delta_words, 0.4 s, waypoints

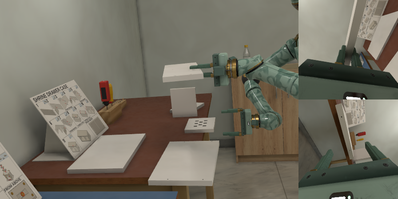R 301 488 1604, -98 0 22, 0 -100 -1, 97. L 140 182 1267, -95 -1 30, -1 100 -1, 17. Base. Camera 1297, -2 21 98, 99 11 0

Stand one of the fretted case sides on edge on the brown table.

R left 10 away 2 tipaway 0 close 43 L up 2 tipleft 1 close 17 B500500500
